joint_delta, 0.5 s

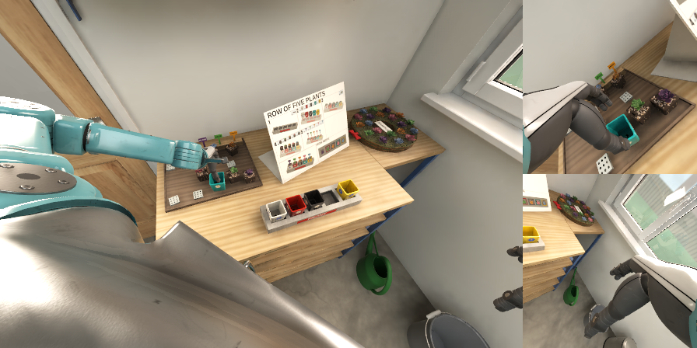R joints 25 50 -16 144 35 -113 61, 369 -291 293, 0 0 -100, 95 -31 0, 96, tips 15 -12 123, 21 106 124, 4 106 125. L joints 45 81 -81 120 19 -60 114, 380 415 118, 11 -13 -99, -73 -68 1, 71, tips 15 -4 124, 21 -90 126, 4 -89 126. Torso joints 465. Base. Head 32 52. Camera 90 40 655, 53 33 -78, 53 -85 0

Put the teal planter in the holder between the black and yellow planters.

R501500499500500499500500t500500500i500500500 L484505493479475535516501t500500500i500500500m500500500 B500500500 E500500
